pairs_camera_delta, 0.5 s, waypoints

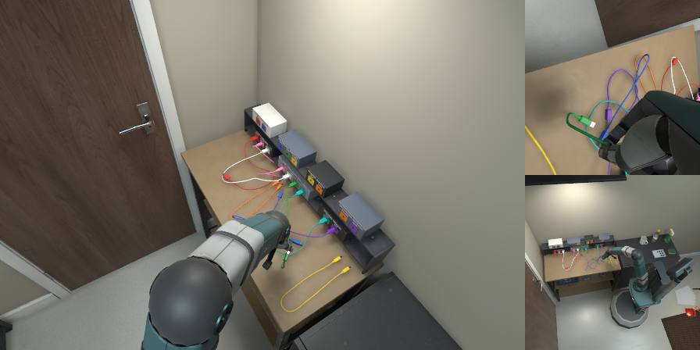R 82 227 899, 61 57 56, -54 -22 81, 0, tips 15 44 123, 16 55 126, 6 44 67. Base. Camera 977, 3 -65 -76

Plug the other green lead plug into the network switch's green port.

position x=-50 y=+1 z=+27 rotation rx=-2.0 ry=-5.8 rz=-8.5 thumb thumb_x=+1 thumb_y=+2 thumb_z=-1 index index_x=+1 index_y=-9 index_z=-3 middle middle_x=+0 middle_y=+0 middle_z=+0 | base forward=+0 left=+0 turn_left=+0.0
